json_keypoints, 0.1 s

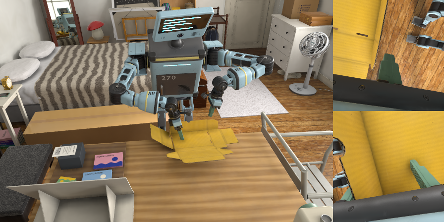R 442 -9 815, 2 25 -97, 100 4 3, 84. L 368 182 888, 1 -20 -98, -100 -4 0, 0. Base. Camera 1683 -152 1767, -84 4 -54, 7 100 -3
{"right": {"points": [439.3, -39.7, 931.3, 389.6, -11.1, 813.7, 493.8, -7.4, 816.8]}, "left": {"points": [367.1, 205.4, 1005.8, 357.9, 181.1, 888.3, 377.8, 182.0, 888.2]}, "base": [0.0, 0.0, 0.000]}

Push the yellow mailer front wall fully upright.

{"right": {"points": [443.5, -39.6, 920.1, 389.3, -11.8, 804.1, 494.1, -7.9, 803.5]}, "left": {"points": [365.0, 219.6, 967.1, 354.8, 196.3, 849.4, 374.8, 197.1, 849.2]}, "base": [-0.1, -0.1, 0.000]}
